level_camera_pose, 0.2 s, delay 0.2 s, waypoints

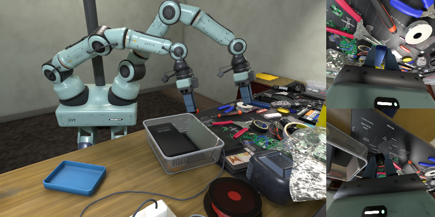R 123 340 760, 27 95 -17, 33 8 94, 26. L 369 323 823, 31 93 -20, 55 -1 83, 29. Camera 1257, 1 42 91, 100 -3 0
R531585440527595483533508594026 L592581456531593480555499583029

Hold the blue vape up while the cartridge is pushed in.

R525573435527595483533507594000 L576575446522593471580500560000
